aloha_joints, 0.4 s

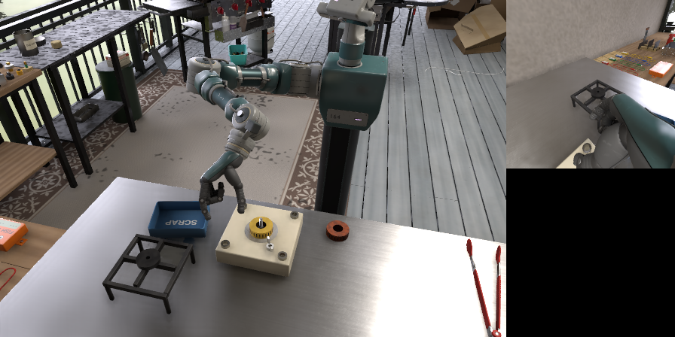R joints 110 49 -104 98 54 -70 129, 686 -185 148, 54 33 -77, 52 -85 0, 41, tips 16 8 124, 16 84 125, 7 44 73, -10 41 63, -22 40 57. Torso joints 602. Base. Camera 1265 81 736, -76 -25 -60, -29 96 -3
[1.927, 0.862, -1.817, 1.718, 0.942, -1.225, 2.254, 0.42, 0.016, 0.008, 0.124, 0.016, 0.084, 0.125, 0.007, 0.044, 0.073, -0.010, 0.041, 0.063, -0.022, 0.040, 0.057, 0.602, 0.000, 0.000, 0.000]

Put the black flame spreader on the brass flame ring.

[1.849, 0.855, -1.795, 1.365, 1.012, -0.980, 1.980, 0.43, 0.015, 0.008, 0.124, 0.015, 0.085, 0.125, 0.007, 0.043, 0.073, -0.010, 0.041, 0.065, -0.021, 0.039, 0.058, 0.601, 0.000, 0.000, 0.000]
